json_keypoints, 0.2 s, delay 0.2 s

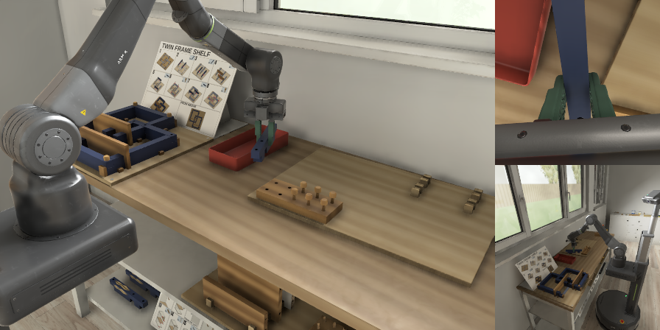R 655 -92 102, 0 -1 -100, 41 -91 1, 24. Base. Camera -284 -813 609, 69 58 -44, 64 -77 0
{"arm": {"points": [655.1, -90.8, 222.4, 645.9, -72.3, 102.2, 663.8, -111.9, 102.6]}, "base": [0.0, 0.0, 0.000]}

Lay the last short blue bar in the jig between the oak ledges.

{"arm": {"points": [620.5, 6.7, 230.4, 614.0, 12.3, 110.3, 625.8, -4.1, 110.6]}, "base": [0.0, 0.2, 0.000]}
